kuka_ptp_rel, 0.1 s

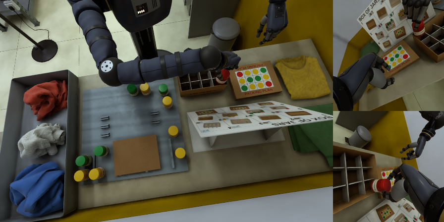R joints 87 7 -82 76 104 -57 -57, 532 156 141, 30 17 -94, -42 91 3, 24, tips 14 20 124, 15 72 125, 6 45 63, -10 43 56, -22 41 51. L joints 75 88 -66 116 87 -62 11, 473 378 153, 0 0 -100, -94 33 0, 13, tips 15 -27 124, 15 -66 125, 7 -44 74, -10 -40 66, -22 -39 59. Torso joints 582. Base. Camera 729 -193 733, -27 8 -96, 47 88 -6

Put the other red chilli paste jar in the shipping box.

R: PTP_REL {A1 -1.38, A2 -0.10, A3 -0.33, A4 -0.32, A5 -0.56, A6 0.41, A7 -0.84}
R: GRIP(8.6)
L: PTP_REL {A1 -0.03, A2 0.02, A3 -0.02, A4 -0.06, A5 0.04, A6 0.06, A7 -0.08}
